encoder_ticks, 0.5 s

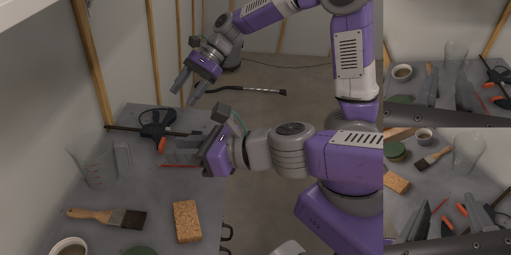R joints 51 -6 -22 111 49 55 59, 274 -537 237, 73 3 -68, 21 -96 19, 56. L joints -26 43 32 100 48 -15 100, 433 -314 292, 47 -80 -37, -87 -49 -4, 30. Torso joints 248. Camera 631 32 685, -43 -63 -65, -82 57 -2
2631,1985,1802,3306,2605,2671,2714,56,1754,2535,2413,3181,2592,1872,3181,30,248

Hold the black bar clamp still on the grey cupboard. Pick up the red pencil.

2728,2204,1723,3104,2693,2890,2461,56,1638,2754,2461,3043,2517,1654,3277,30,249
